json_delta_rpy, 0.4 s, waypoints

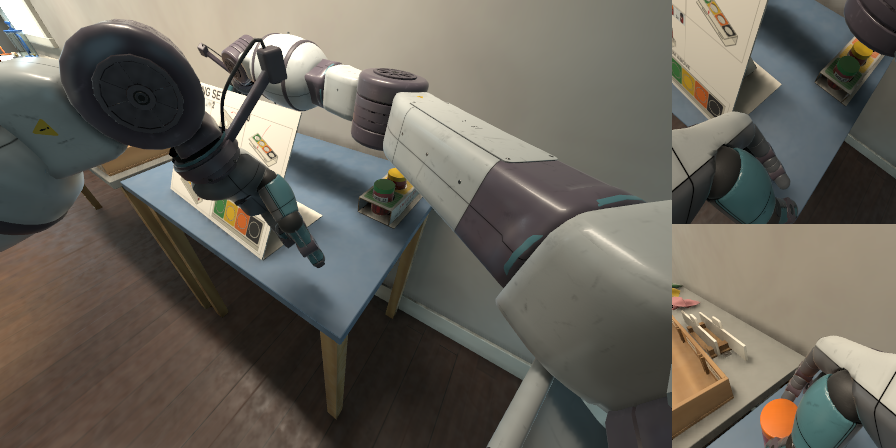R 1151 -347 121, 37 36 -85, 71 -71 1, 28, tips 21 23 153, 23 88 155, 8 55 80. L 449 -180 140, -66 -21 -72, -74 32 59, 4, tips 21 -41 153, 24 -76 155, 9 -55 93. Base. Head -40 42. Camera 244 -53 409, 57 -48 -67, -64 -77 0

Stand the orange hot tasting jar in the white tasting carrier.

{"right": {"position": {"x": -65.7, "y": -31.8, "z": 21.5}, "rotation": {"roll": 0.2, "pitch": 0.3, "yaw": 2.6}, "grip": 0.11, "thumb": {"thumb_x": 1.9, "thumb_y": 21.7, "thumb_z": -4.1}, "index": {"index_x": 3.0, "index_y": -21.0, "index_z": -5.0}, "middle": {"middle_x": 0.0, "middle_y": 1.0, "middle_z": -1.7}}, "left": {"position": {"x": -0.6, "y": -0.4, "z": -0.2}, "rotation": {"roll": 0.1, "pitch": 0.0, "yaw": 0.0}, "thumb": {"thumb_x": 0.0, "thumb_y": -0.1, "thumb_z": 0.3}, "middle": {"middle_x": 0.0, "middle_y": 0.0, "middle_z": -0.8}}, "base": {"forward": 0.0, "left": 0.1, "turn_left": 0.0}}
